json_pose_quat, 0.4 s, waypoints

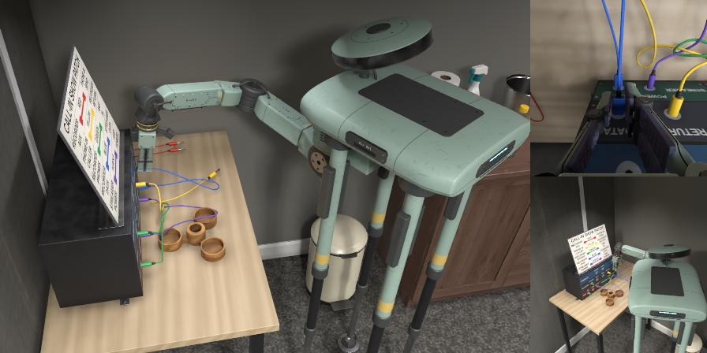R 669 400 132, 9 14 -99, -86 50 0, 16. Base. Camera -557 1023 1154, 57 -54 -62, -67 -74 3
{"arm": {"position": [0.669, 0.400, 0.132], "rotation": [0.074, -0.497, 0.863, 0.040], "gripper": 0.016}, "base": [0.000, 0.000, 0.000]}

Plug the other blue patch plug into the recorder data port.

{"arm": {"position": [0.668, 0.400, 0.132], "rotation": [0.074, -0.497, 0.863, 0.041], "gripper": 0.029}}
